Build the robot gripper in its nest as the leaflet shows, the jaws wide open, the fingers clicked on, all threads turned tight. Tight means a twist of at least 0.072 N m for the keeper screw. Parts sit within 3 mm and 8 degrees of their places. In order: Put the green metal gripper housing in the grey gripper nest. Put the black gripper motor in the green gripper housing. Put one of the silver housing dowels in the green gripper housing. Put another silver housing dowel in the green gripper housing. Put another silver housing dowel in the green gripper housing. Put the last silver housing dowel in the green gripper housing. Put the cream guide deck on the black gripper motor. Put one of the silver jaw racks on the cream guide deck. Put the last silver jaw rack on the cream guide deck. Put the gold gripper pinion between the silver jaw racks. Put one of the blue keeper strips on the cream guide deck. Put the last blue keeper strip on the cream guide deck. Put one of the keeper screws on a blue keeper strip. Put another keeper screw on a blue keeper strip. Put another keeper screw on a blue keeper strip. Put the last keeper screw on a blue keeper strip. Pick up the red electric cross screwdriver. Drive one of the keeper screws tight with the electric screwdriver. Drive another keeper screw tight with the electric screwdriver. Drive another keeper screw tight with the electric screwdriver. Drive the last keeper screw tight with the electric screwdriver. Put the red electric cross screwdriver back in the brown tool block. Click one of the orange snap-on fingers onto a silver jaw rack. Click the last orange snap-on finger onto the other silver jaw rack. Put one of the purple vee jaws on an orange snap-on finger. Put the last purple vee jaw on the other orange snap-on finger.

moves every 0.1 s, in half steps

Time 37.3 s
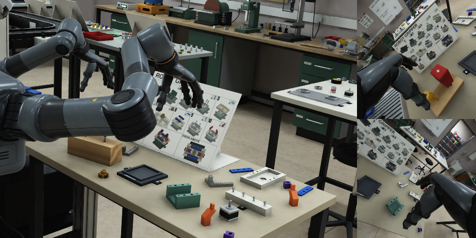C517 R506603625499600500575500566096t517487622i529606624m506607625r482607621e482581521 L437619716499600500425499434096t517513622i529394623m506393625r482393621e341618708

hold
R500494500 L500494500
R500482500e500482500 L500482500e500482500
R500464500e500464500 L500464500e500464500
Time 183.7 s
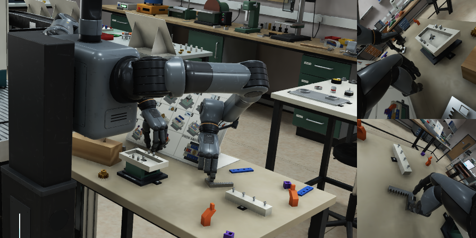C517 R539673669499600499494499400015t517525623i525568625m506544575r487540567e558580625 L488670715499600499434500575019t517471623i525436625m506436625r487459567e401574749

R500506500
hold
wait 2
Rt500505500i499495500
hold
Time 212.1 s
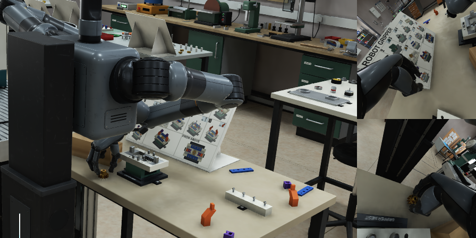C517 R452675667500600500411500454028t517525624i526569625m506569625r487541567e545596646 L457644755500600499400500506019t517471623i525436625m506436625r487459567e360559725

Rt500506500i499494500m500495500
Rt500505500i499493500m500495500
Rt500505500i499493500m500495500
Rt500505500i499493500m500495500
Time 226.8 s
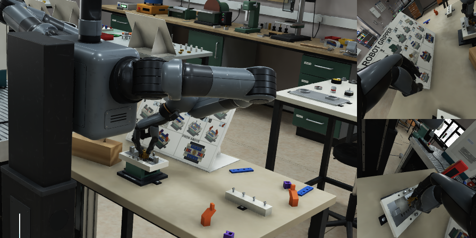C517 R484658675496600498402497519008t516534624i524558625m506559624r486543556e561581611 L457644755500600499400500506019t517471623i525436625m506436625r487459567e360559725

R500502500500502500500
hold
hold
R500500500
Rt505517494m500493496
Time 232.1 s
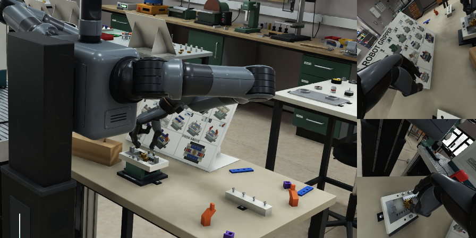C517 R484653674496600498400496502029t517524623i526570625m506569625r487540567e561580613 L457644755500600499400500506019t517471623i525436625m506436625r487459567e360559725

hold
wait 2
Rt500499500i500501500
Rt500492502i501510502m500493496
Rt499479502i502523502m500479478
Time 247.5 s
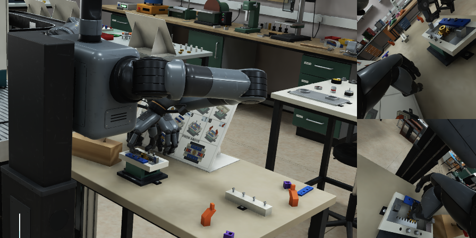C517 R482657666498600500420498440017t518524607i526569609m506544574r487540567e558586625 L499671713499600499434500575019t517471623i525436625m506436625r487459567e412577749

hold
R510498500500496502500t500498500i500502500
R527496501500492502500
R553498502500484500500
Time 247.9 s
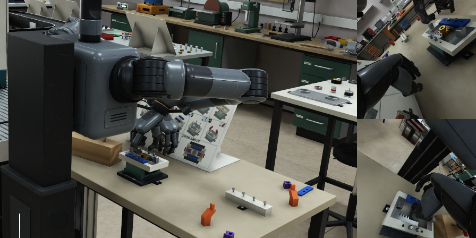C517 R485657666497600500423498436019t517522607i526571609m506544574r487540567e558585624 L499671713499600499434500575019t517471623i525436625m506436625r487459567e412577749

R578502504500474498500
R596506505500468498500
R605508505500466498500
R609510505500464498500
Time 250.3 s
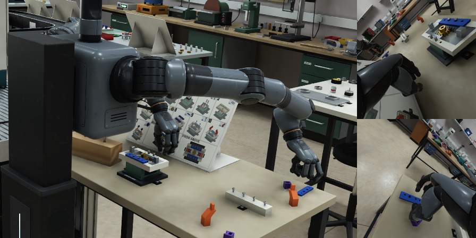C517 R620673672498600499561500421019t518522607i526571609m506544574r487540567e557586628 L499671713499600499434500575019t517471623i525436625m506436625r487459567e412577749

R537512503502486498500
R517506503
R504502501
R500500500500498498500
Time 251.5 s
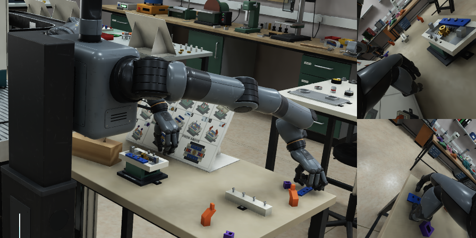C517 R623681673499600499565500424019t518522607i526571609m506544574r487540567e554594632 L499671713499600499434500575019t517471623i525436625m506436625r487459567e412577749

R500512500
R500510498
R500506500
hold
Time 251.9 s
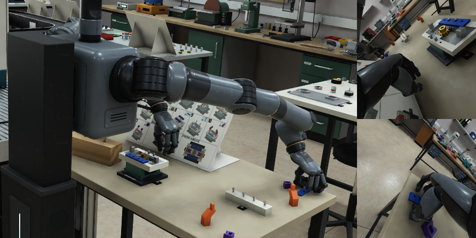C517 R623683673499600499565500424019t518522607i526571608m506544574r487540567e553596633 L499671713499600499434500575019t517471623i525436625m506436625r487459567e412577749

hold
Rt500502500i500498500
Rt500505500i500496500
hold
Ri500496500
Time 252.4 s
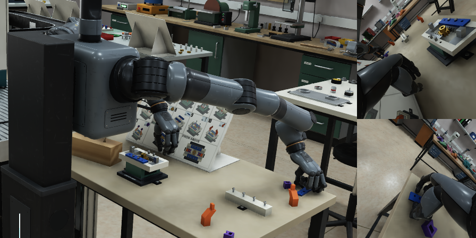C517 R623683673500600500565500424014t518526607i526568608m506544574r487540567e553596633 L499671713499600499434500575019t517471623i525436625m506436625r487459567e412577749

Ri500496500
Ri500496501
Rt500502500i500496500
Rt500503500i500496500
Rt500503500i500495500
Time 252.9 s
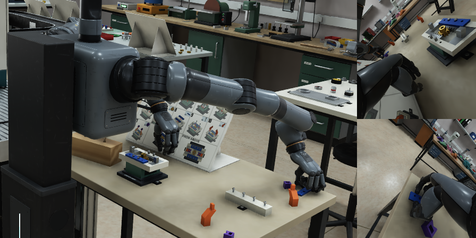C517 R623683673500600499565500424009t518528607i525563609m506544574r487540567e553596633 L499671713499600499434500575019t517471623i525436625m506436625r487459567e412577749

Rt500501499i500498499
Rt501507497i500493496m500500498r500500498
Rt502514494i499488492m500500497r500500497
Rt502515494i499487493
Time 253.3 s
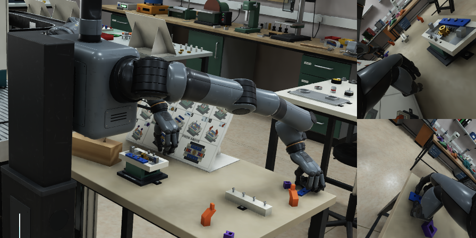C517 R623683673499600499565500424008t517529607i525562608m506544573r487540565e553596633 L499671713499600499434500575019t517471623i525436625m506436625r487459567e412577749

R500498500t502516494i499485492m500500497r500500497
R500492500m500500497r500500497
R500482500m500500497
R500476498t503516493i499484491m500500497r500500497
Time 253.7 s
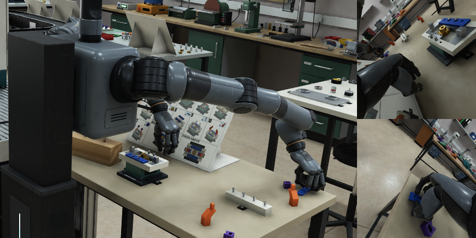C517 R623681673499600499565500424007t517529607i525562609m506544569r487540562e554594632 L499671713499600499434500575019t517471623i525436625m506436625r487459567e412577749

R500484498
R500494498m500500497r500500497
R500498500
Rm500500497r500501498
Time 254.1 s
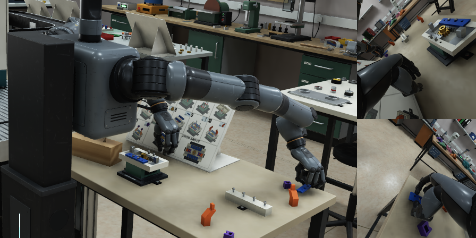C517 R623679673499600499565500424007t517529608i525561609m506544566r487540559e554592631 L499671713499600499434500575019t517471623i525436625m506436625r487459567e412577749

hold
hold
R494488501500498500500m500501499r500501499
R484476503500494500500
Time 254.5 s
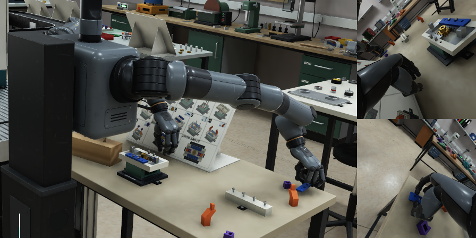C517 R622677673500600499566500425008t517529608i525561609m506544564r487542557e555591630 L499671713499600499434500575019t517471623i525436625m506436625r487459567e412577749

R460466505500486500500
R432462506500480500500
R410460508500474500500
R398464508498470502500
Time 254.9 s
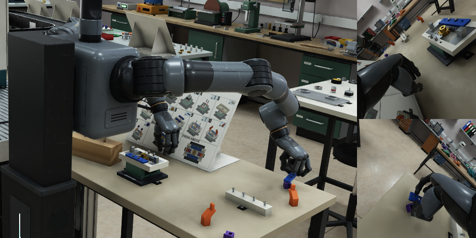C517 R607670674500600500578500437008t517529608i525561609m506545564r487542557e559578620 L499671713499600499434500575019t517471623i525436625m506436625r487459567e412577749

R392470510498468502500
R392474510498466502500
R392476511498466502500
R392476511498466500500
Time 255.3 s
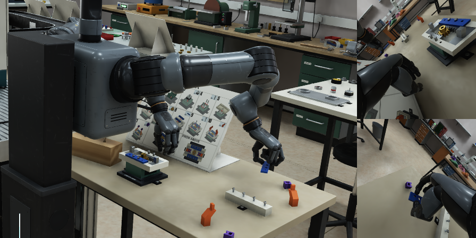C517 R584664676500600499591500458008t517529608i525561609m506545564r487542557e560568613 L499671713499600499434500575019t517471623i525436625m506436625r487459567e412577749

R390478512498466500500
R390480510498468502500
R390482510498468502500
R392480511498466500500e491474518
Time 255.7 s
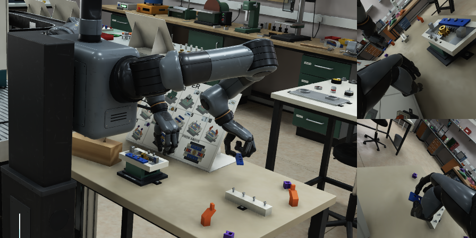C517 R560660678500600498598499482008t517529608i525561609m506545564r487542557e559563613 L499671713499600499434500575019t517471623i525436625m506436625r487459567e412577749

R392482511498466500500
R390482512498466500500
R390482510498466500500
R390482510498468500500
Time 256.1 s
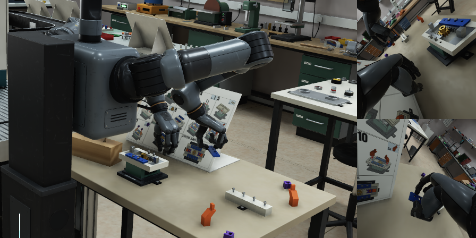C517 R537655680501600497600499508008t517529608i525561609m506545564r487542557e557559620 L499671713499600499434500575019t517471623i525436625m506436625r487459567e412577749

R390486510498468500500
R390486510500466500500
R390486512500466500500
R390488510498466500500
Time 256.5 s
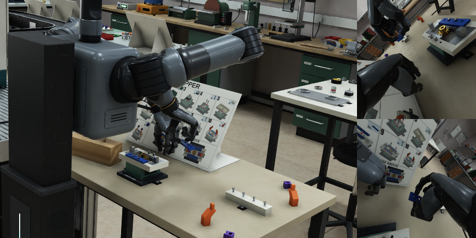C517 R513653682503600497595498532008t517529608i525561609m506545564r487542557e551558633 L499671713499600499434500575019t517471623i525436625m506436625r487459567e412577749

R390494510498466502500
R392498510500466502500
R398508508500470500500
R412518508500474500500
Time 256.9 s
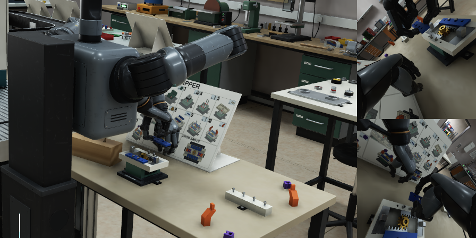C517 R491653684504600497584498554008t517529608i525561609m506545564r487542557e542560648 L499671713499600499434500575019t517471623i525436625m506436625r487459567e412577749

R446528506500484500500
R480534502
R498530498500498502500
R502522498
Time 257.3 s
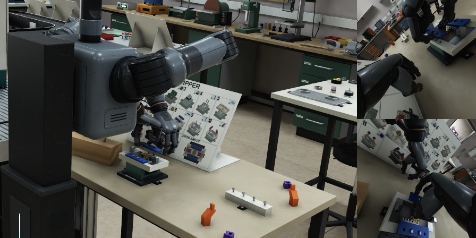C517 R486660685503600498581499558008t517529608i525561609m506545564r487542557e537565655 L499671713499600499434500575019t517471623i525436625m506436625r487459567e412577749

R502512500
hold
hold
hold
hold
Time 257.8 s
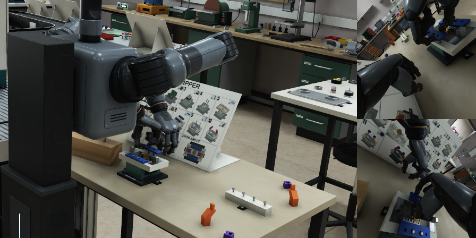C517 R486661685503600498581499558008t517529608i525561609m506545564r487542557e537566655 L499671713499600499434500575019t517471623i525436625m506436625r487459567e412577749

hold
hold
hold
R502500500
hold
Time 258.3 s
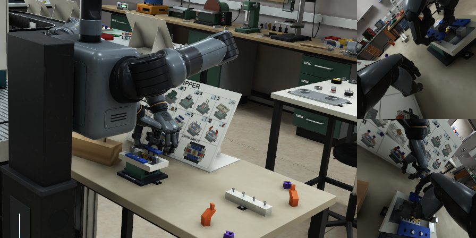C517 R486661685503600498581499558008t517529608i525561609m506545564r487542557e537565655 L499671713499600499434500575019t517471623i525436625m506436625r487459567e412577749

hold
hold
R498502500496498501500
R498504500494498501500
R500504500
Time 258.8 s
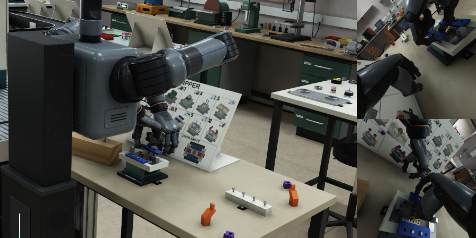C517 R486661685503600495581501559008t517529608i525561609m506545564r487542557e537566655 L499671713499600499434500575019t517471623i525436625m506436625r487459567e412577749

R500506500
R500506498
R500504498
R500504500
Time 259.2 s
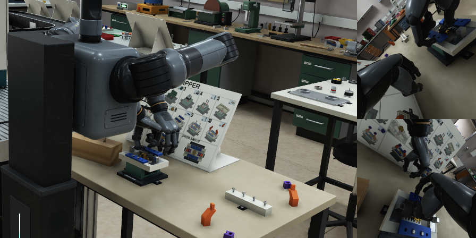C517 R486662685503600495581501559008t517529608i525561609m506545564r487542557e537566655 L499671713499600499434500575019t517471623i525436625m506436625r487459567e412577749

R500504500
hold
Rt504517493i499484490r500501500
hold
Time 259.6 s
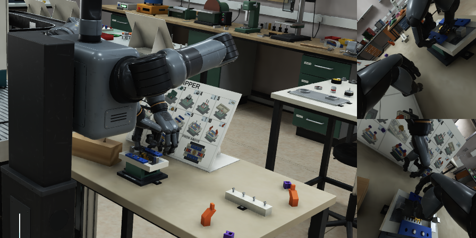C517 R486663685503600495581501559008t517529608i525561609m506545564r487542557e537567655 L499671713499600499434500575019t517471623i525436625m506436625r487459567e412577749

hold
R500506500
R500510500
R500510500
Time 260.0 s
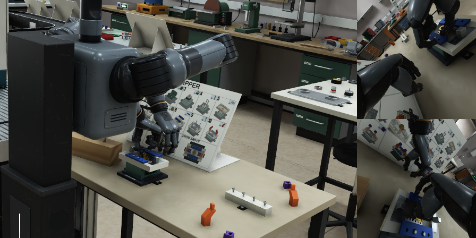C517 R486664685503600495581501559008t517529608i525561609m506545564r486543557e537567655 L499671713499600499434500575019t517471623i525436625m506436625r487459567e412577749

R500506500
R500504500
hold
R500502500
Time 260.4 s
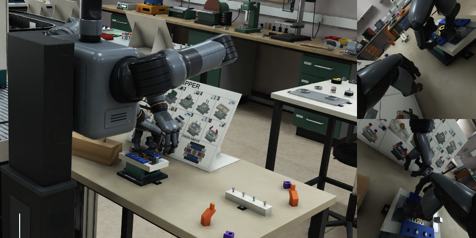C517 R486665685503600495581501559008t517529608i525561609m506545564r486543557e536568656 L499671713499600499434500575019t517471623i525436625m506436625r487459567e412577749

hold
hold
Rt502509497i499491496
Rt500500501i500499500
Rt500499500i500501500
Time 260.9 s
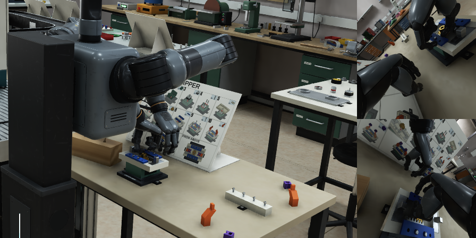C517 R486665685502600495581501559008t517529608i525561609m506545564r486543557e536568656 L499671713499600499434500575019t517471623i525436625m506436625r487459567e412577749

Rt500498500i500502500
Rt500497500i500503500
Rt500497501i500503500
Rt500494500i500506499m500499504r500499504
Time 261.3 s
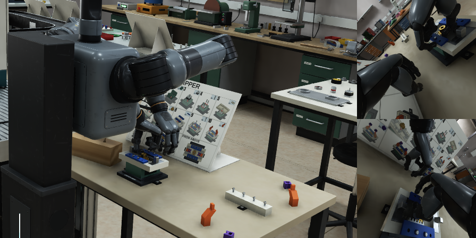C517 R486665685503600495581501559013t517525608i526565609m506545564r486543557e536568656 L499671713499600499434500575019t517471623i525436625m506436625r487459567e412577749

Rt500496500m500499507r500499505
Rt500499499m500499509r500499505
Ri500501500m500500506r500499505
R500496500m500500504r500499505
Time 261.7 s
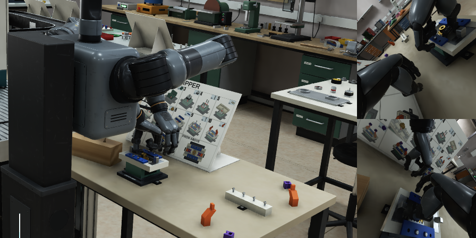C517 R486665685503600495581501559017t517523608i526569609m506543573r487541563e536568656 L499671713499600499434500575019t517471623i525436625m506436625r487459567e412577749

R500488500m500500502r500499504
R500474500m500500502
R500458498
R500460498
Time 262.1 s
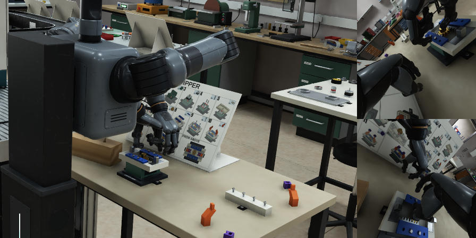C517 R486659685503600495581501559017t517523608i526569609m506543575r487540566e537565654 L499671713499600499434500575019t517471623i525436625m506436625r487459567e412577749

R500480500
hold
hold
R500500500
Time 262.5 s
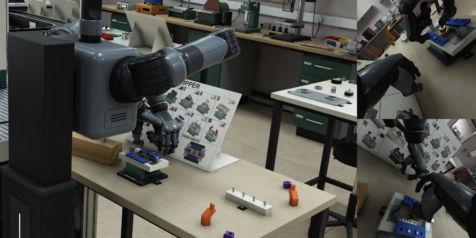C517 R486657685503600495581501559017t517524608i526569609m506544575r487540566e538563653 L499671713499600499434500575019t517471623i525436625m506436625r487459567e412577749

hold
Rt500499501i500501502m500500501
Rt500494508i501509510m500501511
Rt500481515i502522516m500515534
Rt500474514i502530513m500538546
Rt500471506i502524505m500558537
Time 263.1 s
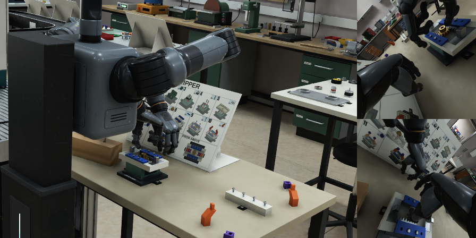C517 R486657685503600495581501559050t517507622i528591625m506555608r487540566e538563653 L499671713499600499434500575019t517471623i525436625m506436625r487459567e412577749

Rm500545517
Ri501506498m500527502
Rt500496499m500513499
Rt500498500
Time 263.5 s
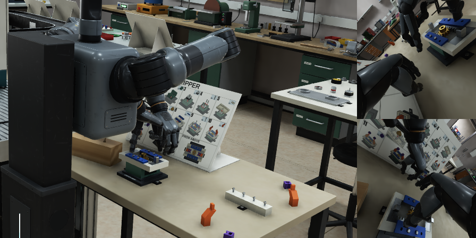C517 R486657685503600495581501559096t517488622i529603624m506603624r487540566e538563653 L499671713499600499434500575019t517471623i525436625m506436625r487459567e412577749

Rm500504500
hold
R502496500t500512502i500496501m500495500
R506486497500504500500t500517502i499490501m500489500
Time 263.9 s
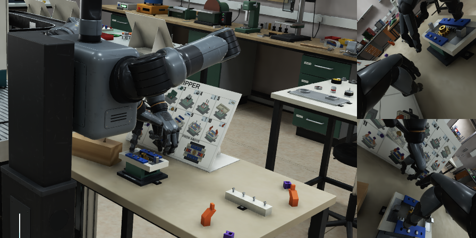C517 R486657685503600495581501559096t517489622i529603624m506606624r487540566e538563653 L499671713499600499434500575019t517471623i525436625m506436625r487459567e412577749

R515478491500512502500t500516501i499490500m500488500
R533474480500528502500t500511500i499492499m500488500
R552476470500542500500t500511500i499492499m500488500
R561484465500550500500t500514500i499489500m500488500
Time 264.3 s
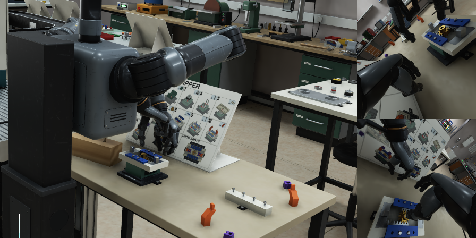C517 R493652681501600495591501542067t517507624i528591625m506591624r487540566e542560648 L499671713499600499434500575019t517471623i525436625m506436625r487459567e412577749

R567492463500554500500t500516500i499488500m500488500
R568498463500556500500i499488500m500488500
R566500462500558500500t500509500i499488500m500488500
R566502462500558498500t500508500i499488500m500488500
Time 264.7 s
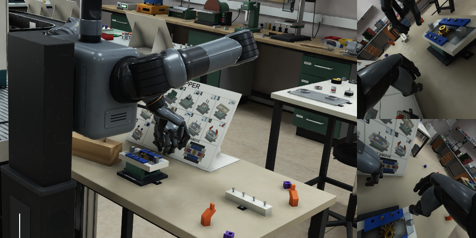C517 R505651674499600496600502508040t517522624i526578625m506578625r487540566e550561637 L499671713499600499434500575019t517471623i525436625m506436625r487459567e412577749

R566504462500556498500t500504500i499488500m500488500
R566506462502554498500t501505498i500497499m500497499
R568506461502556498500t500499500i500498500m500499500
R568506461500556498500t500500499i500498500m500499500
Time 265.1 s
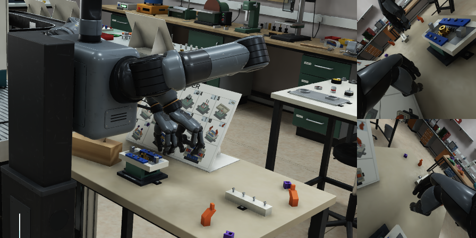C517 R522652665498600498592501461023t517528623i525567624m506567624r487540566e556563625 L499671713499600499434500575019t517471623i525436625m506436625r487459567e412577749

R566508462500556500500t501509498i499492499m500493499r500500499
R566508462500556500500t500499500i500499500m500499500r500500501
R566510462500556498500t500501500i500498500m500499500r500500501
R566512462500556498500t501509498i500495499m500495499r500500498e507502450
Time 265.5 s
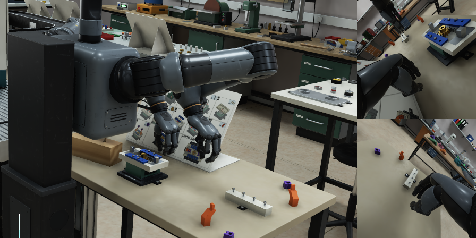C517 R534653657498600499571501430016t517531622i525563624m506564624r487540566e560565611 L499671713499600499434500575019t517471623i525436625m506436625r487459567e412577749

R566514462500556498500t500500501i500501500m500500501r500499500
R566516462500554498500t500505499i500498499m500497499r500500499
R565522464500552498500t499494502i500504501m500503501r500500501
R559530467500550498500
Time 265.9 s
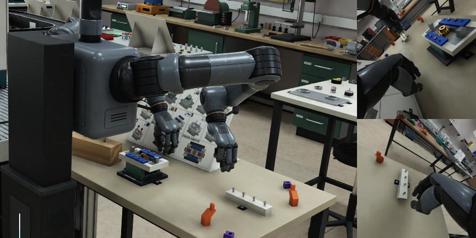C517 R550657648499600499532500405012t517534622i525562624m506562624r487540566e561567601 L499671713499600499434500575019t517471623i525436625m506436625r487459567e412577749

R548532473500540498500r500500501
R529530482500524498500
R513522492502510500500
R502510498
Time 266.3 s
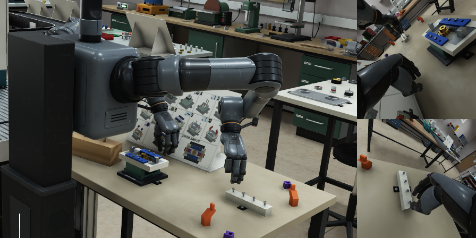C517 R557664644499600499512500401018t517530624i525564625m506564625r487540567e561570598 L499671713499600499434500575019t517471623i525436625m506436625r487459567e412577749

hold
hold
hold
R500508502
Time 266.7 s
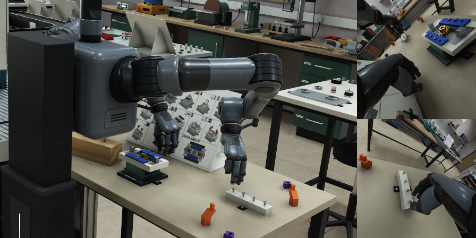C517 R557664644499600500512500401018t517530624i525564625m506564625r487540567e561570598 L499671713499600499434500575019t517471623i525436625m506436625r487459567e412577749

R498516502500500498500
R498522500
R500526498
R500524498
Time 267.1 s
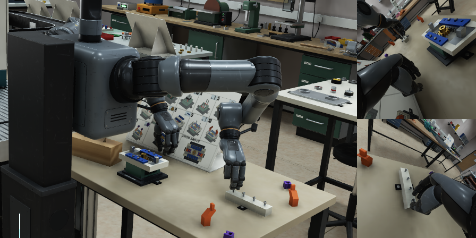C517 R557669644500600500512500401018t517530624i525564625m506564625r487540567e562572600 L499671713499600499434500575019t517471623i525436625m506436625r487459567e412577749

R500516500
R500510500
hold
R500502500
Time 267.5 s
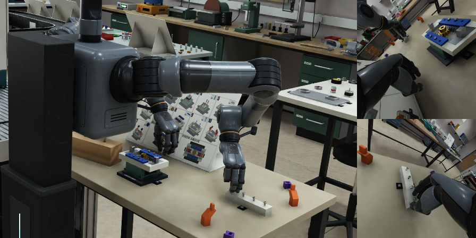C517 R557671644500600500512500401018t517530624i525564625m506564625r487540567e562574601 L499671713499600499434500575019t517471623i525436625m506436625r487459567e412577749

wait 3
Rt500506500i499495500m500495500
hold
Rt500506500i499494500m500495500
Rt500505500i499494500m500495500
